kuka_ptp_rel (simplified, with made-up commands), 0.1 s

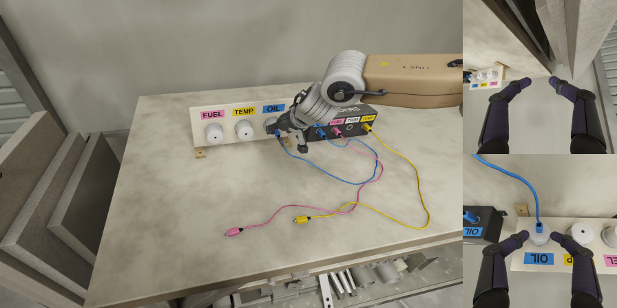R joints 106 32 -113 84 -51 -21 53, 622 -277 104, 68 -3 -74, 5 100 0, 35, tips 0 -26 146, 0 26 146. L joints 109 82 -86 126 -62 -5 26, 456 362 209, 71 -27 -65, 35 94 -1, 29, tips 0 23 146, 0 -22 147. Torso joints 545. Base. Head -11 40. Camera 103 -15 488, 75 -15 -65, -20 -98 0

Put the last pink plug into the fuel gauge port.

R: PTP_REL {A1 1.09, A2 2.44, A3 0.49, A4 4.16, A5 0.91, A6 0.67, A7 -2.71}
R: GRIP(34.9)
L: PTP_REL {A1 -0.03, A2 -0.05, A3 -0.02, A4 -0.08, A5 0.03, A6 0.00, A7 -0.04}
L: GRIP(29.1)
